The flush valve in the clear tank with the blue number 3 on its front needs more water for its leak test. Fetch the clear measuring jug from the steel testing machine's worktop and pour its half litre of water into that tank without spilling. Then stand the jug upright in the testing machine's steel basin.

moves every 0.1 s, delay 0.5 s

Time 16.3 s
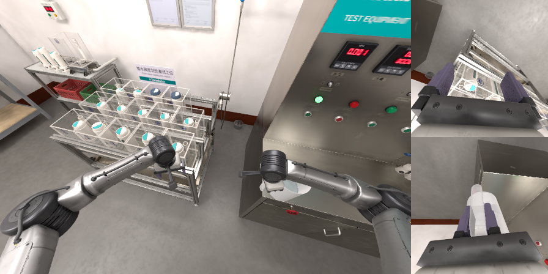C552 R565641298529596502494500600022e628607270 L463645312500600500402500481094e398600262 E489552

B512524500
B510519500
B507514500
B504509500
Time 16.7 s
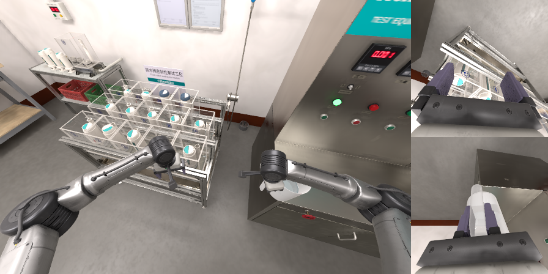C552 R565641298529596502494500600022e628607270 L463645312500600500402500481094e398600262 E489552

B502504500
B502503500
B503507500
B505513500
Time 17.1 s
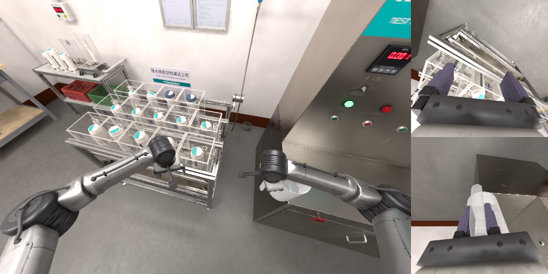C552 R565641298529596502494500600022e628607270 L463644312500600500402500481094e398600262 E489552

B509518500
B512523500
B514529500
B516534500
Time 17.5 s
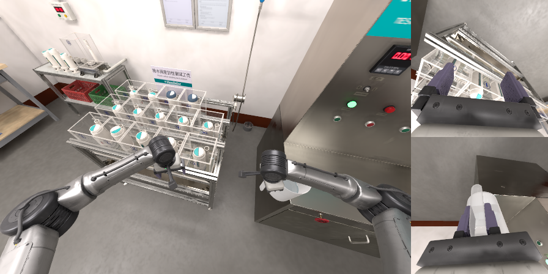C552 R565641298529596502494500600022e628607270 L463645312500600500402500481094e398600262 E489552

B518538500
B520542500
B522546500
B524550500
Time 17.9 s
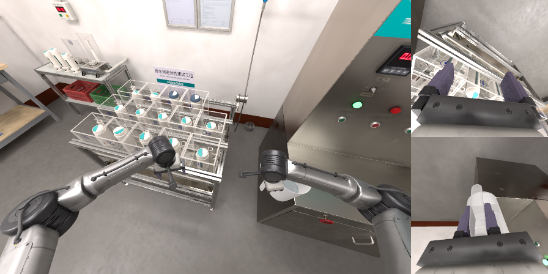C552 R565641298529596502494500600022e628607270 L463645312500600500402500481094e398600262 E489552

B526554500
B528557500
B529560500
B530562500
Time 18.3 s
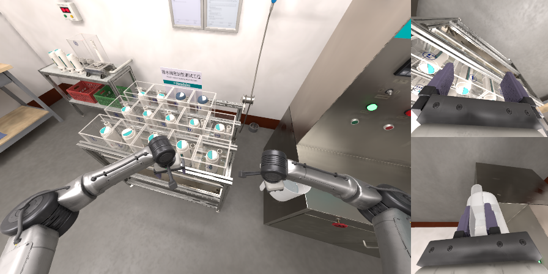C552 R565641298529596502494500600022e628607270 L463645312500600500402500481094e398600262 E489552

B531564500
B532566500
B532568500
B533569500
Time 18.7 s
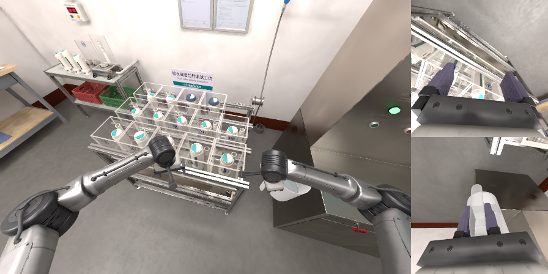C552 R565641298529596502494500600022e628606270 L463645312500600500402500481094e398600262 E489552

B534570500
B534570500
B534570500
B533569500
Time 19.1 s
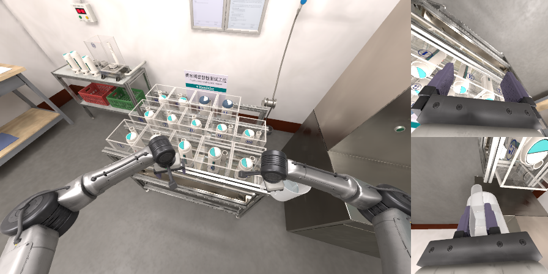C552 R565641298529596502494500600022e628607270 L463645312500600500402500481094e398600262 E489552

B532568500
B532566500
B531564500
B530562500
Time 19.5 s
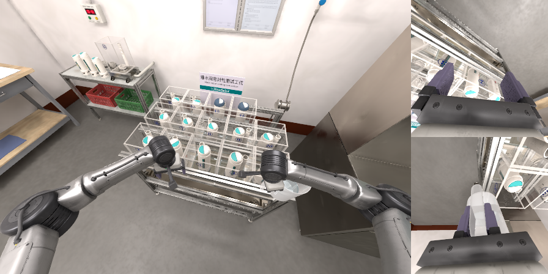C552 R565641298529596502494500600022e628607270 L463645312500600500402500481094e398600262 E489552

B529560500
B527557500
B526553500
B524549500
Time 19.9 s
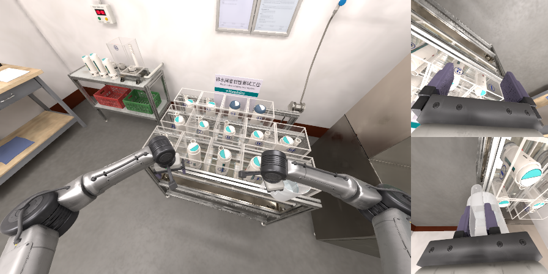C552 R565641298529596502494500600022e628607270 L463645312500600500402500481094e398600262 E489552

B522546499
B520542500
B518537500
B515532500
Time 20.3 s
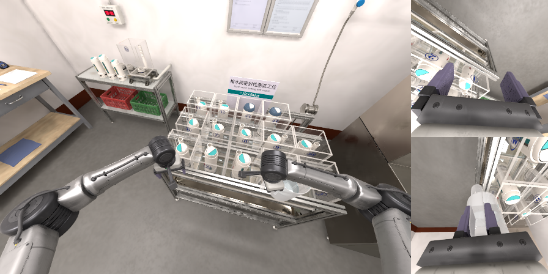C552 R565641298529596502494500600022e628607270 L463645312500600500402500481094e398600262 E489552

B513528500
B511523500
B509517500
B506512500
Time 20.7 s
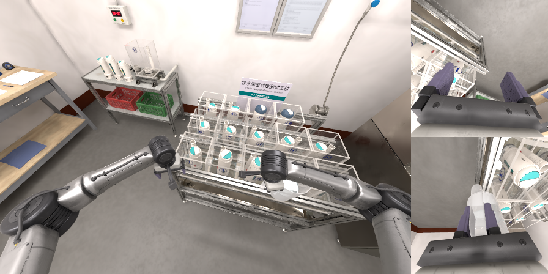C552 R565641298529596502494500600022e628607270 L463645312500600500402500481094e398600262 E489552

B503507500
hold
hold
hold
